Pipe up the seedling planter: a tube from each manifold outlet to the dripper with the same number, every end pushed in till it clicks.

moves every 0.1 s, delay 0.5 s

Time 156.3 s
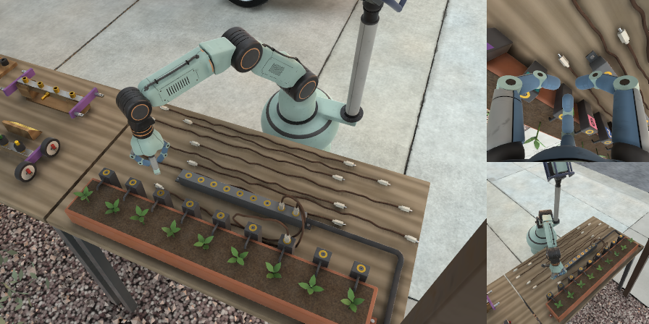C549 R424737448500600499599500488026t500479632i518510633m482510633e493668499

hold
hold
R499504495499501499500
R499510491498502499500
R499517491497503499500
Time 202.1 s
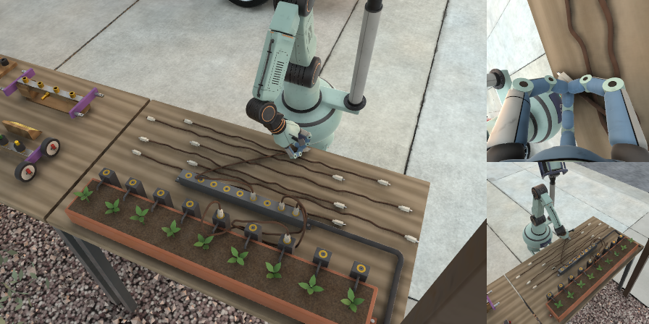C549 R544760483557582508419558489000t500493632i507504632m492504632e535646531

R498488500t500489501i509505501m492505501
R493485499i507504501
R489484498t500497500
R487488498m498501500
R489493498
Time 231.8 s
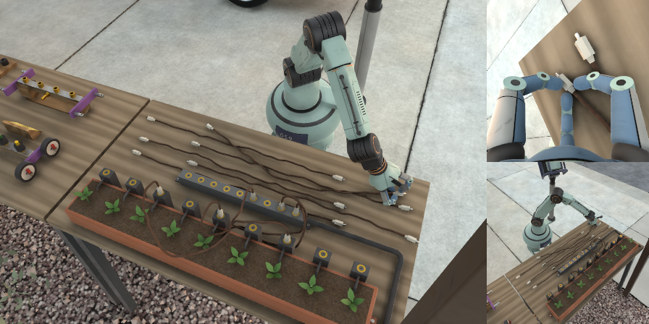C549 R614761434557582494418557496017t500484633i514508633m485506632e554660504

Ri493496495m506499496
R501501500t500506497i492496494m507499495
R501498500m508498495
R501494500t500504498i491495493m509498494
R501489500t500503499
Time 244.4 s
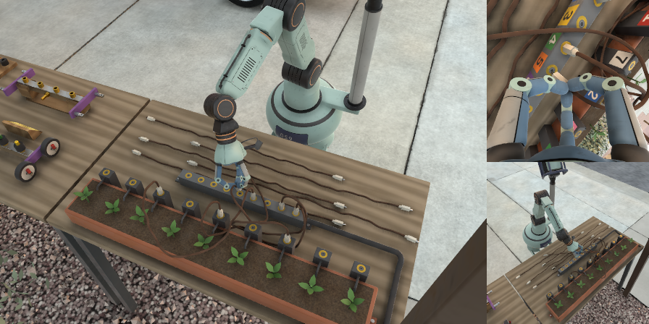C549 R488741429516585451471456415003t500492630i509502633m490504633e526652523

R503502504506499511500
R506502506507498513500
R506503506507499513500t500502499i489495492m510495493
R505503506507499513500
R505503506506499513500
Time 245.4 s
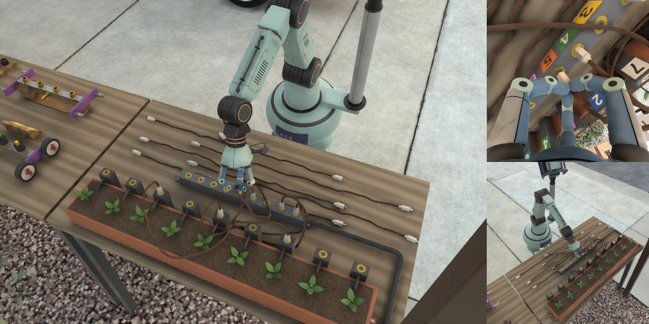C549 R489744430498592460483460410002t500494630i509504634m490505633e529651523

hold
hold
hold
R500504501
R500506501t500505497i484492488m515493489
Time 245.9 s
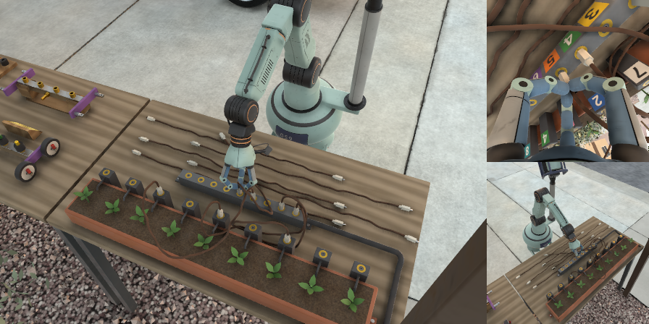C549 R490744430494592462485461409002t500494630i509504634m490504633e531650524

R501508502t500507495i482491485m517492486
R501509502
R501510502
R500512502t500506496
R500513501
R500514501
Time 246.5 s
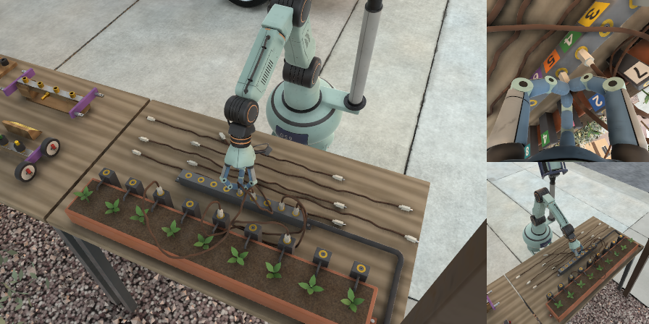C549 R489745430494592462485461409002t500494630i509504634m490504633e531650524

R500513500
R500514500
R500516500
R500516500
hold
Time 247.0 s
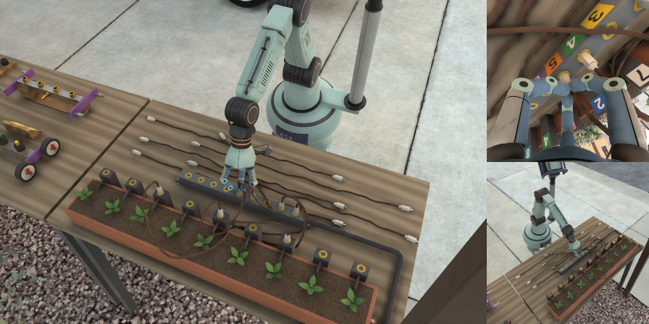C549 R490746431493592461485461409002t500495629i509505633m490505633e530650523

hold
hold
hold
R500507500t500503499i484490489m516491489
R500500500t500497502i492495495m508496495
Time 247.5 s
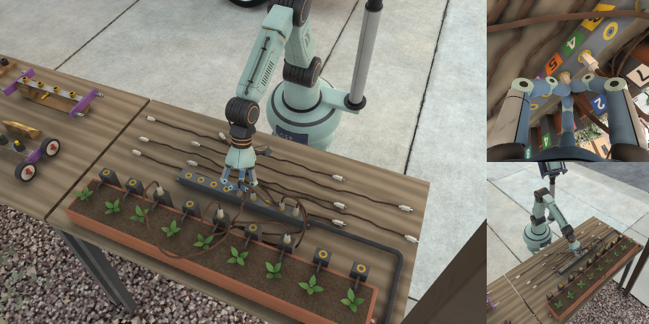C549 R490747431493592461485460410003t500495628i510506632m489506632e530650523

R500497500t500489504i503502499m498502499
R500495500t500487504i507505500m494505500
R500494501t500489503i508507500m493507500
R501495503
R501496505m498502500
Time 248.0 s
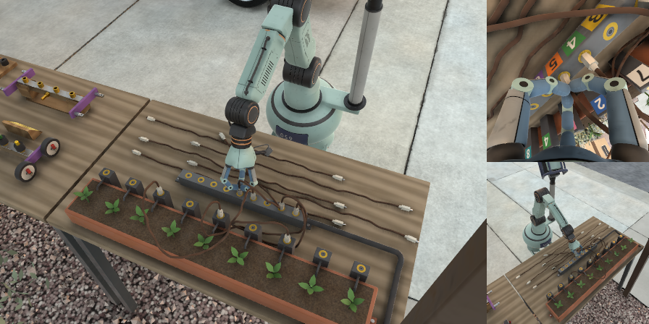C549 R490746431494592462485461409003t500494628i509505633m490505633e531650524

R500497506
R500498504i500499500m500499500
Ri499499500
hold
hold
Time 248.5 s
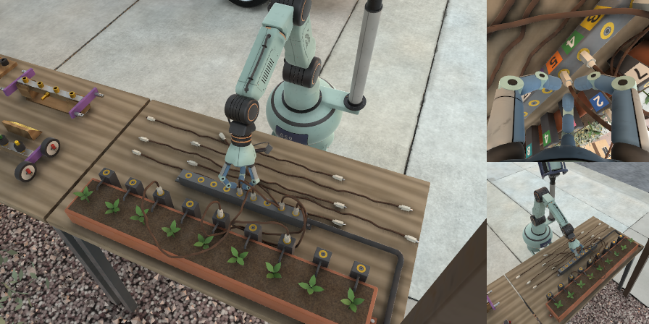C549 R490744432494592462485462409023t500481633i516510633m483510633e531649525

R501494506501500500500
R501488513503498500500
R499484522508494499500
R496483528513491499500
R492485535517488500500
R489487541520486500500
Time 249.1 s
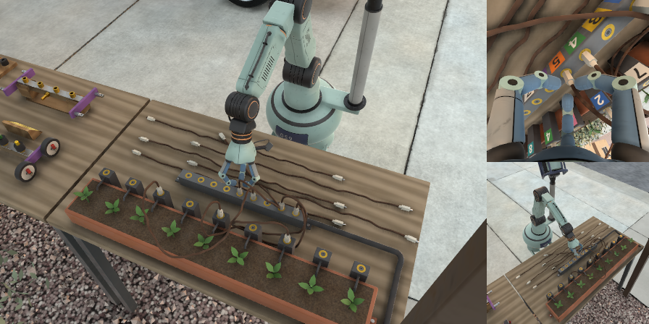C549 R490743434494593463485462409023t500480633i517510633m483510632e532649526

R488490544521485501500
R488494544521485502500
R489497545521485504500
R488501546521484505500
R488506545521484506500
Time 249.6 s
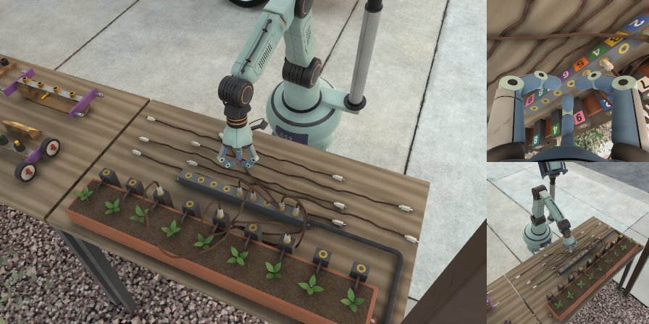C549 R489735450499598483499483402023t500480633i517510633m483509632e533647530

R489511543521485508500
R490518539519486509500
R491523532517486508500
R493527522515488507500
R495527511511491507500
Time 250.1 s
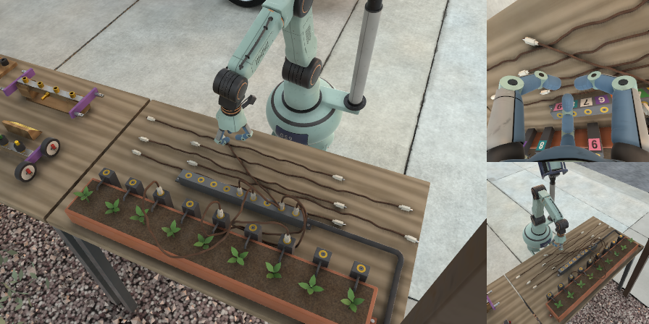C549 R483733476494598520528521406023t500480633i517510633m483509632e533646532

R497523506507494505500
R498516504503497502500
R499508502501499501500
hold
hold
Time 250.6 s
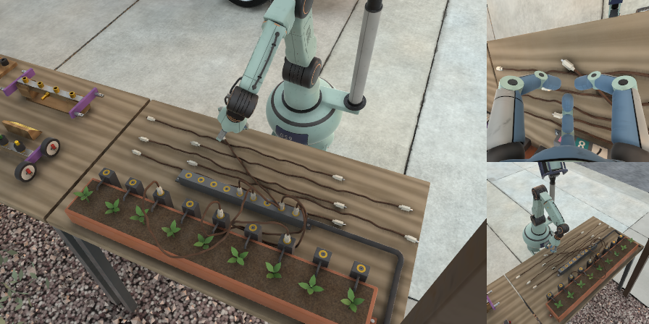C549 R478744493474585545543552427023t500480633i517510633m483509632e533647530

R498505503
R496510507500501500500
R494514509
R493515509500501500500
R494515509
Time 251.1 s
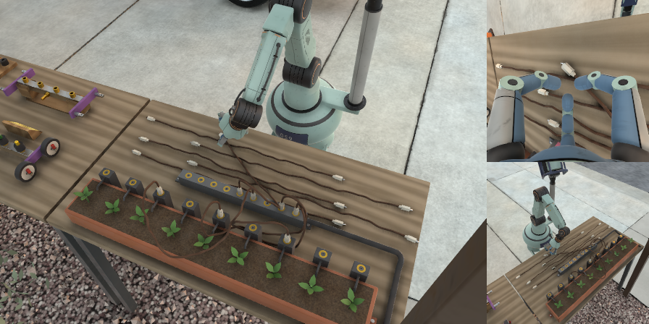C549 R478750495469582548544557431023t500480633i517510633m483509632e532649526

R495514508500501500500
R497510504
R499507501
R500504500
hold
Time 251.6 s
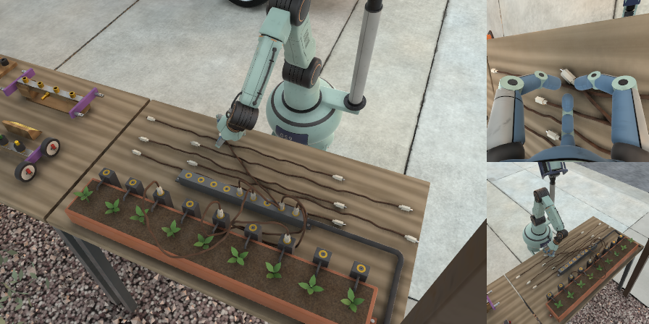C549 R475756499470582549543558431023t500480633i517510633m483509632e530650525

hold
Rt500505500i496497500m504498500
hold
Rt500505500i496497500m504498500
Rt500504500i495498500m504498500
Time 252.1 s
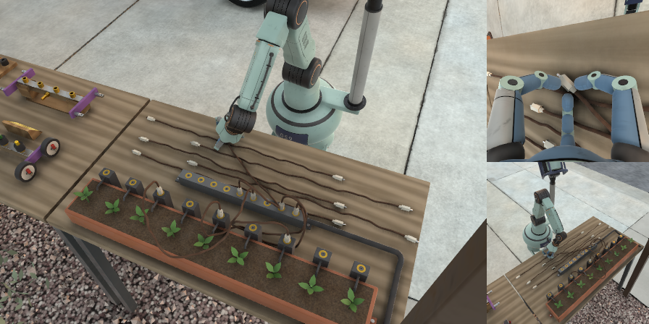C549 R474761501470582549543558430023t500480633i517510633m483509632e528651523

Rt500504500i495498500m504498500
Rt500504500i495498500m504498500
Rt500505500i499500500m501500500
Rt500505500i500500499
Rt500505500
Rt500500499i496498497m504498497
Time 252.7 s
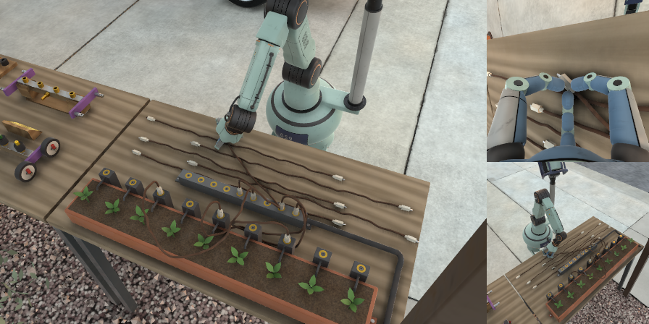C549 R474761501470582549543558430011t500487633i511506633m488507633e528651523

R501501501t500501498i495497497m505497497
R503501506
R506500511
R508500514i498499500
R509500514i497499499
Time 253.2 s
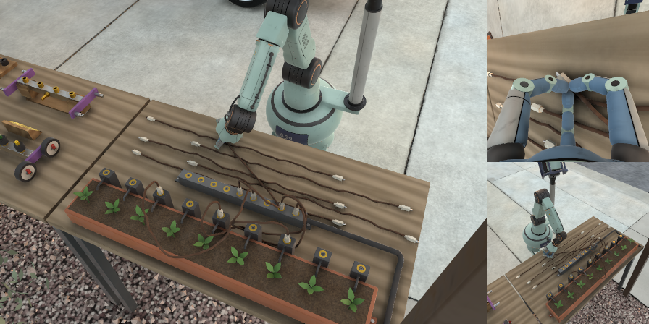C549 R474760501470582549543558430005t500493633i510506633m489507633e528651523

R508500513t500503501i497499501m503499501
R505500508i497498501
Ri497498501
Rm504498500
R500500500500500500500t500504497i496498497m503499498
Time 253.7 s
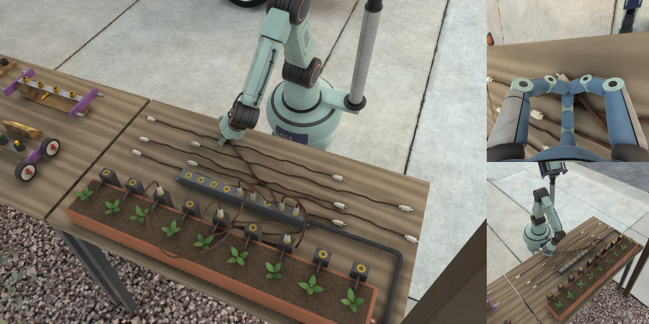C549 R477761505470582549543558430000t500493632i507504631m492504631e530649526

Ri495497496m504499497
Rt500505497m505498497
Rt500505497
Rt500504497m504498497
Rt500503497i496498497m503499498
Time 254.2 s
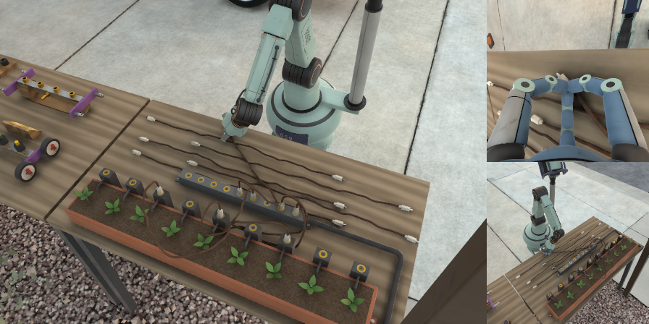C549 R479760508470582549543557430000t500493634i507504634m493503633e532648529

R500501502i497498497
R501501504
R501501504t500503498i497499498
hold
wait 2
Rt500500498i499500498m501500499
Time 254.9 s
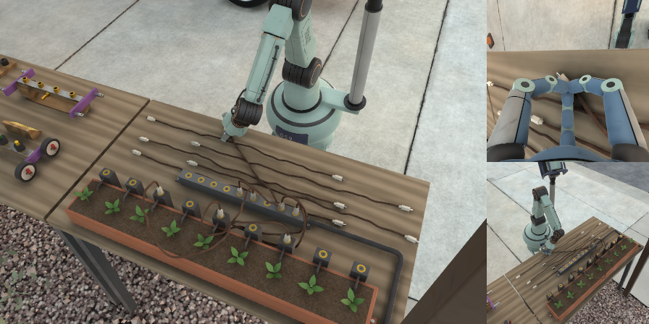C549 R479760508470582549543557430000t500493633i506504633m493504632e532648529

R501495500t500493499i505503499m496503500
R501489499t500488500i510506500m491506501
R503485495t500488501i510506501m491506501
R506484490500500499500i507504501
R508488489t500497500m497502500
R507492490
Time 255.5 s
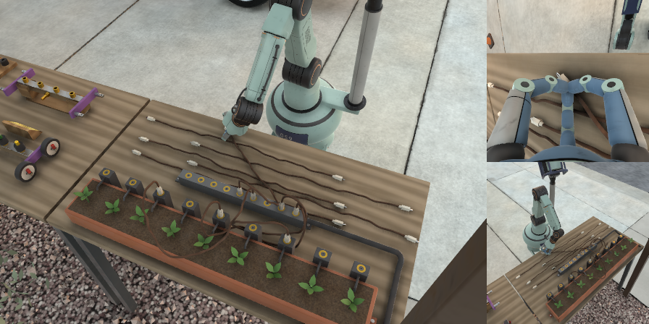C549 R479760509470582549543557430000t500493633i506504633m493504632e532647529

hold
R501499498t500501500i500499500
hold
R500500500
hold
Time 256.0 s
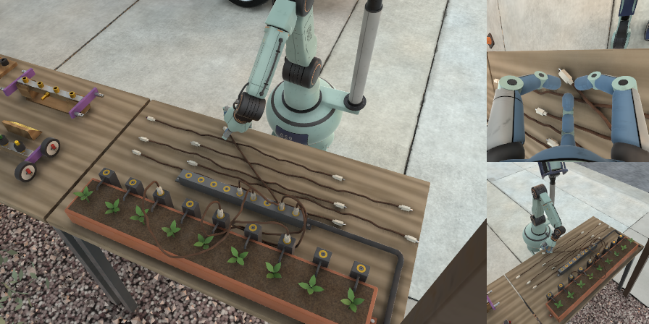C549 R482753505470582549543557430023t500480633i517510633m484510633e534646532

hold
hold
hold
R496505502
R493510504
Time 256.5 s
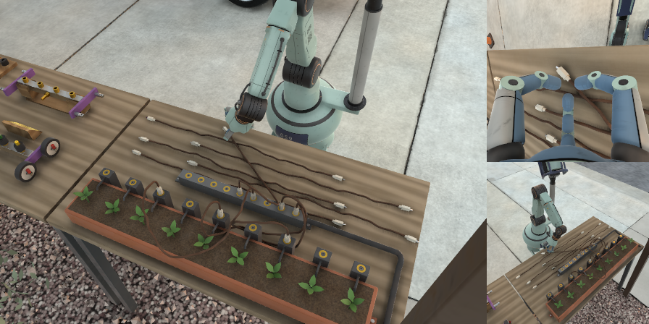C549 R483752504470582549543557430023t500481633i517510633m483510633e535646532

R490513506500501501500
R489515507500502501500
R491516508
R493514507
R497510504
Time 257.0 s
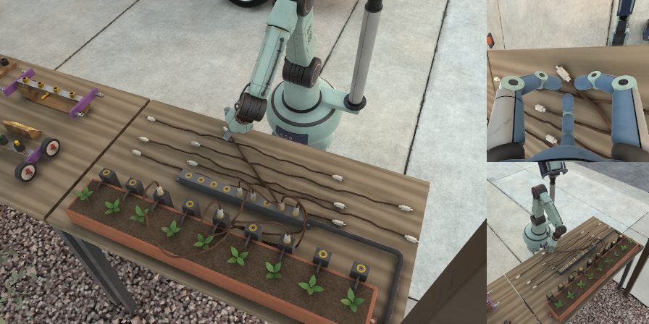C549 R482753504470582549543557430023t500481633i517509633m483510633e534646531

R499508501
hold
Rm499502503
Rm498503504
Ri499501500m498504504
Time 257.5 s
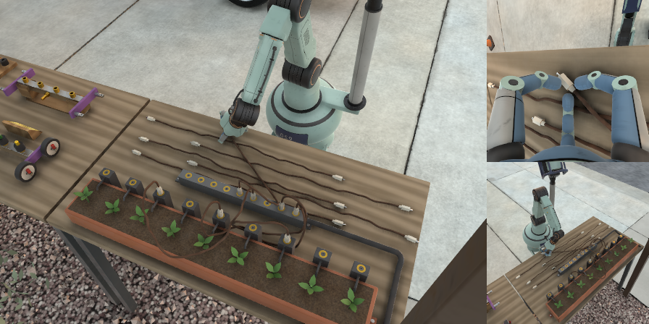C549 R477761508471582549542557429022t500481633i517509633m484510632e531648528

hold
R500505503500501503500m497505504
R500505503498501506500m497506504
R499505503498500505500i499502500
R498505502500500502500i500503501m498506503
hold
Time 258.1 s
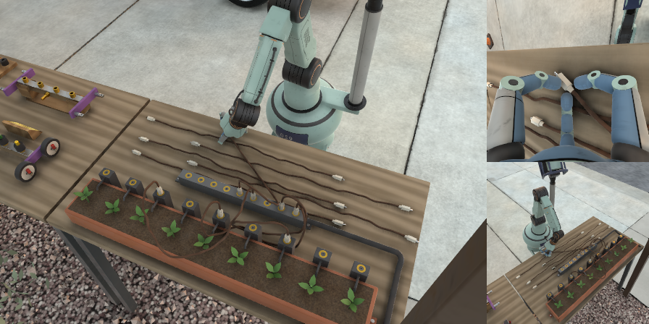C549 R477762508470582548542557429020t500481633i517509633m485507631e531648528

Ri501505502
Rt500505500i497501502m504500501
Rm505498500
R499505502t500505500i497500502
Rt500500499i495500501m506497499
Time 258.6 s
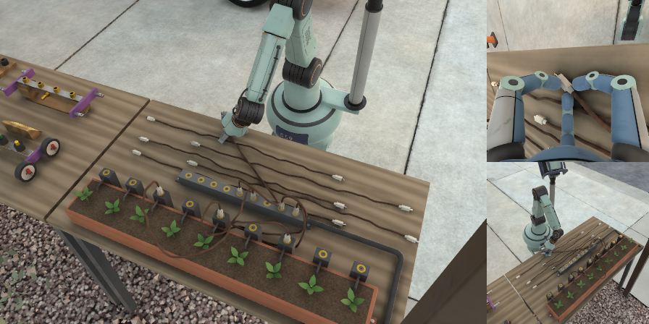C549 R477762508465582545538556427020t500481633i515507631m484509633e532647529

Rt500499500i495500501
Ri495500500m501500499
Rt500501499i498502499m503500498
Rt500504498i495500497m506498496
Rt500506497i494499495m509497495
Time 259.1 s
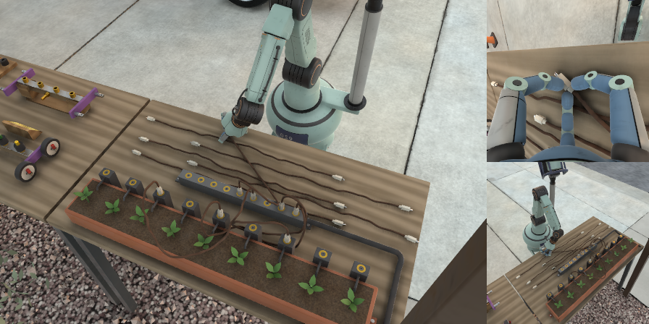C549 R477762508465582545538557427014t500485633i514506632m486507633e532648529

R499501502i493498496
R499498502i492498495m510496494
R499493502t500503499
R500488501t500503499i491497494
R500485500
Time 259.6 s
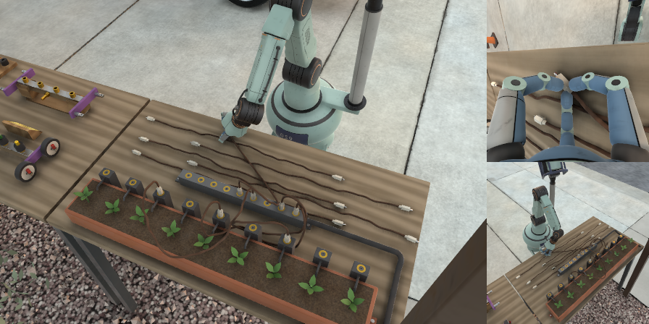C549 R477762508465582546538557427011t500485632i511504632m487505633e532648529

R500486499
R500492499
R500497500t500501500i492497495m509496494
R500499500t500500501i494498496m507497495
hold
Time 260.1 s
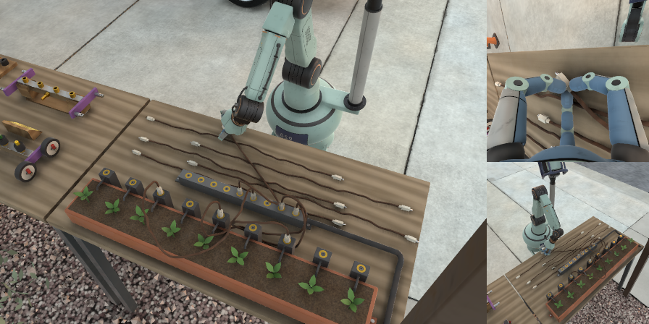C549 R477759509465582546538557427009t500488630i511505633m488505633e533647531

R500499500
R500491499499501500500
R501482498498502499500t500502500i494498497m506498497
R502473496495505496500
R503463493492508495500
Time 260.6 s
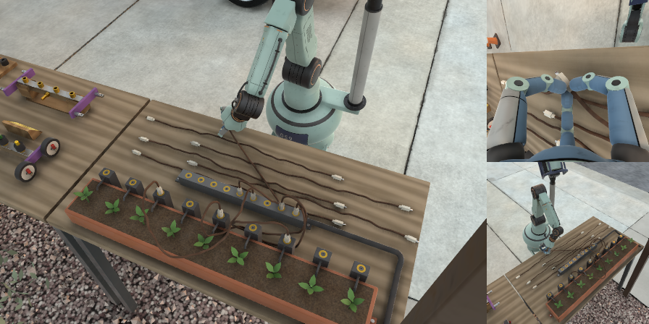C549 R477755509465581546538557427008t500489630i511505633m488505633e535646533

R504453491489511493500
R505446488486513492500t500502500i493497496m507497496
R505442487484514492500i492497495m508497495
R506440486484514492500t500502500
R507440483483514493500i491497494m509497494
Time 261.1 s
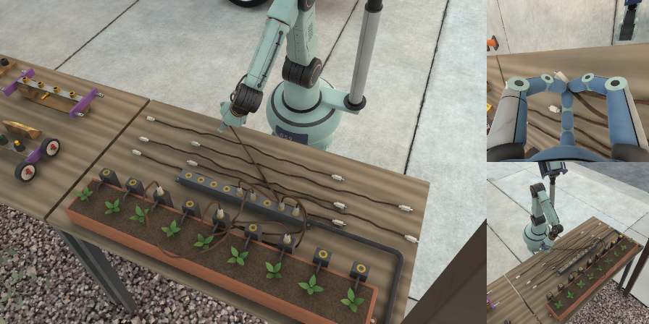C549 R477748507469584544536553424006t500489631i510505632m490505632e537644537

R508443480483514494500
R509446476483513495500t500501500
R511449471483511496500
R513452466483511497500
R514456463484510498500
